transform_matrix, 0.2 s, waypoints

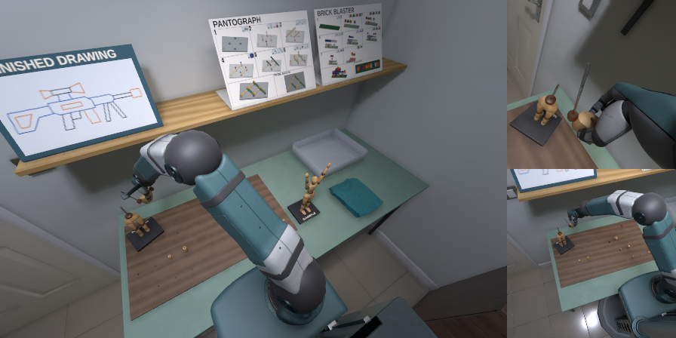R 628 321 294, -4 9 -99, 94 34 0, 17, tips 15 25 124, 15 67 125, 6 45 63. Base. Head -28 47. Camera 11 136 947, 61 -32 -73, -46 -89 0
matrix: -0.340 0.940 -0.038 0.628 0.935 0.342 0.094 0.321 0.101 -0.004 -0.995 0.294; gripper: 0.017; thumb: 0.015 0.025 0.124; index: 0.015 0.067 0.125; middle: 0.006 0.045 0.063
base: 0.000 0.000 0.000
head: -0.481 0.818

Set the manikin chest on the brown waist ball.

matrix: -0.392 0.919 -0.040 0.633 0.914 0.394 0.099 0.373 0.106 0.002 -0.994 0.317; gripper: 0.002; thumb: 0.016 0.035 0.122; index: 0.016 0.058 0.123
